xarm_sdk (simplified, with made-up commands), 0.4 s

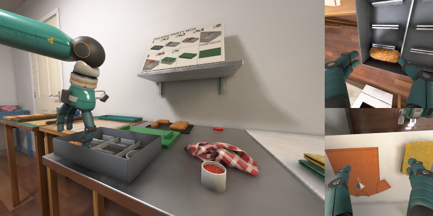R 379 -493 236, 0 0 -100, 0 100 0, 126, tips 0 -75 146, 12 74 147, -12 74 147. L 361 400 62, 0 34 -94, -2 -94 -34, 92, tips 0 55 145, 12 -54 147, -12 -54 147. Base. Head 24 4. Camera 178 37 162, 91 40 -7, 40 -92 0
right.set_servo_cartesian([379.5, -493.1, 236.3, -180.0, 0.0, 180.0])
right.set_gripper_position(850)
right.move_thumb(0.0, -74.9, 145.6)
right.move_index(11.5, 73.6, 146.7)
right.move_middle(-11.5, 73.6, 146.7)
left.set_servo_cartesian([361.2, 400.5, 62.1, -159.9, 0.6, -1.0])
left.set_gripper_position(619)
left.move_thumb(0.0, 55.1, 145.2)
left.move_index(11.5, -54.0, 147.0)
left.move_middle(-11.5, -53.8, 146.6)
base.move(0.0, 0.0, 0.0)
head.move(23.8, 4.0)

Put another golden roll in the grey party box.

right.set_servo_cartesian([379.2, -493.2, 236.4, -180.0, 0.0, 179.9])
left.set_servo_cartesian([385.6, 389.9, 97.0, -161.7, -1.5, -1.7])
left.set_gripper_position(620)
left.move_thumb(0.0, 55.0, 145.2)
left.move_index(11.5, -54.7, 147.0)
left.move_middle(-11.5, -54.2, 146.6)
base.move(0.1, 0.1, 0.0)
